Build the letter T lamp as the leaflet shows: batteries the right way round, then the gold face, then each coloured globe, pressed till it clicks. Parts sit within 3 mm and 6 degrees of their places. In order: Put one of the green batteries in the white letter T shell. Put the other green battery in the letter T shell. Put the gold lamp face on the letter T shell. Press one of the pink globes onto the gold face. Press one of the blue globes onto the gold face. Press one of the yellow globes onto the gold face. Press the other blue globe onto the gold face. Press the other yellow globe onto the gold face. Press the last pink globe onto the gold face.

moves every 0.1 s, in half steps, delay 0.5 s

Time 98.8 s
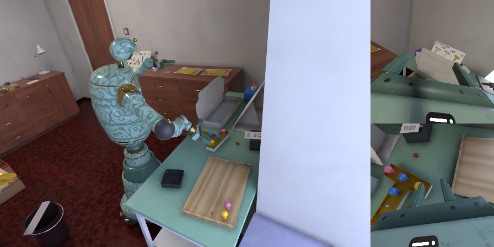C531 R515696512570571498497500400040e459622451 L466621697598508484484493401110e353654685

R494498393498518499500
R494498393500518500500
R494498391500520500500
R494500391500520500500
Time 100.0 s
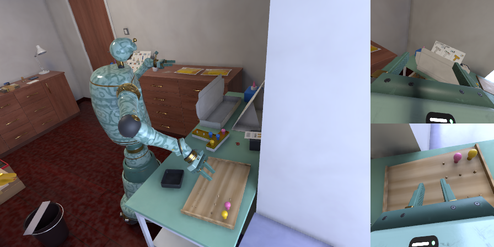C531 R511696442564571470457501410040e431604437 L465621697598508484484493401110e353654685

R510526461500508500500
R506516485
hold
hold
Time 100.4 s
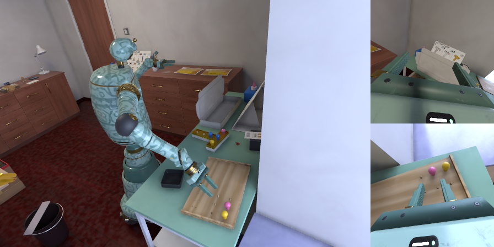C531 R510698418559571462446500416040e432604437 L465621697598508484484493401110e353654685

hold
R512508485
R525520469498502499500
R532534467
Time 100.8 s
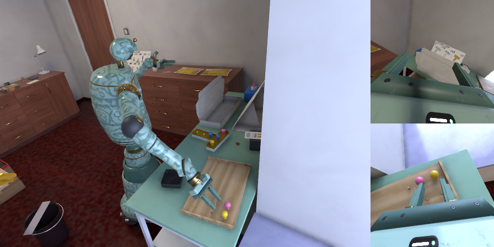C531 R512702411557571459442501419040e435607438 L466621697598508484485493401110e353654685

R534540474
R526532482
R515520490
R505508495
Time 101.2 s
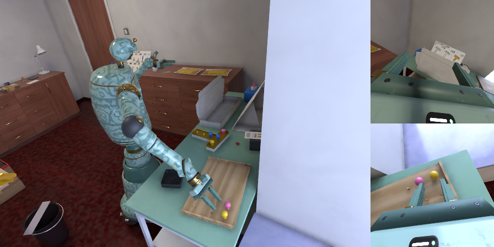C531 R514704408557571459442500419040e438609439 L465621697598508484485493401110e353654685

hold
hold
R500500500500500500460
hold
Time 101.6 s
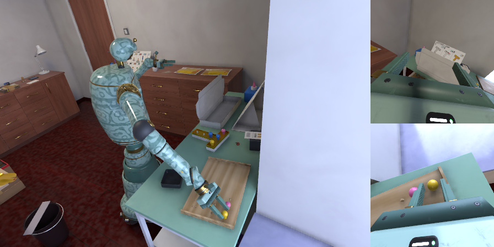C531 R520711403557571458441500419040e446616442 L466621697598508484484493401110e353654685

hold
hold
hold
hold
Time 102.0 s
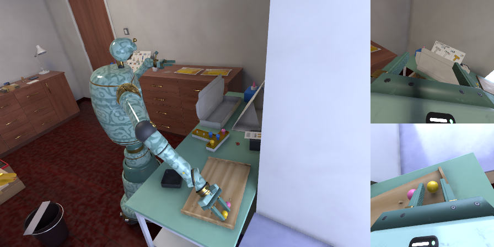C531 R520711403557571458441500419039e446617442 L466621697598508484485493401110e353654685

R501476498
R501452504
R500436531500496500500
R500434560500490500500
R502452585500486500500
R503476604500484500500
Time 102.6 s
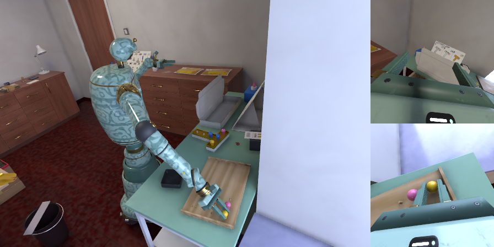C531 R520710402557571458441500419025e445616442 L466621697598508484485493401110e353654685

R505490613500482500500
R502496615502482501500
R502500615502482501500
R502502616500482500500
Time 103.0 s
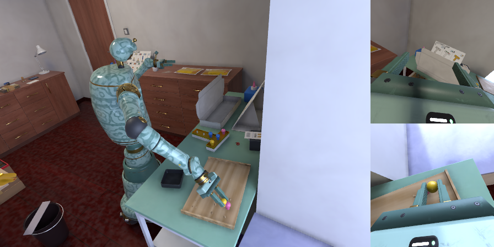C531 R520697414559571461446499416025e437607438 L465620697598508484485493401110e353654685

R500502616500482500500
R498500615500482500500
R494500614500482500500
R490500613500482500500
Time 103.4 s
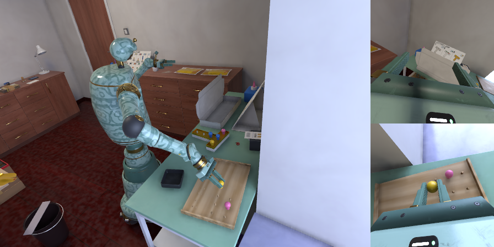C531 R521696439564571470457499410025e437607438 L466621697598508484485493401110e353654685

R486500614502482501500
R480502613502482501500e540522521
R476502612500482500500
R475498609500482500500
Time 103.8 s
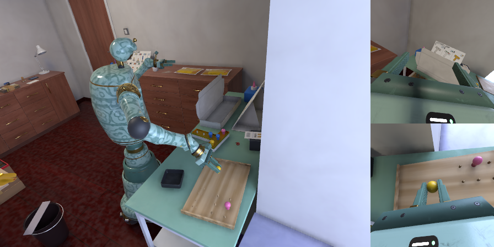C531 R521696464567571478470499405025e442611440 L466621697598508484485493401110e353654685

R466502609500482500500
R466500609500482500500
R464500608502484501500e551532543
R462500608502482501500
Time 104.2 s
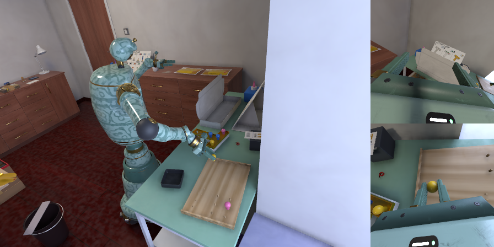C531 R518696489570571487483499401025e450616444 L466620697598508484485493401110e353654685

R462500608500482500500
R462500608500482500500
R462500608500482500500
R464502608500482500500
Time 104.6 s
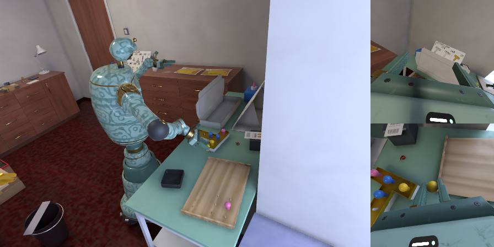C531 R511696512570571497496500400025e460623452 L466621697598508484485493401110e353654685

R468502610502484501500e539540585
R474502605502484501500e535534586
R487504579500488500500
R501506550500492500500
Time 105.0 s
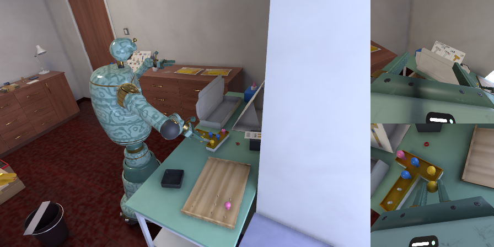C531 R503696536570571506510499400025e471632465 L466621697598508484485493401110e353654685

R504502524
hold
hold
R501500498
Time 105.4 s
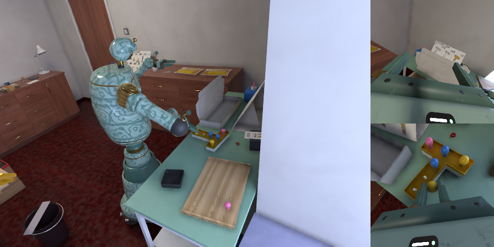C531 R498697557569571514520499402025e478640482 L466621697598508484485493401110e353654685

R502500499
R514502502
R529504506
R543508510
R549510509
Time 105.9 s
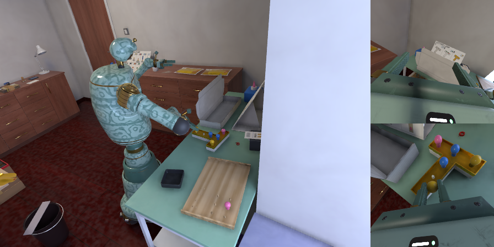C531 R499698561569571515522500402025e479641484 L466621697598508484485493401110e353654685

R540514507
R524516504
R510514501
R502514501
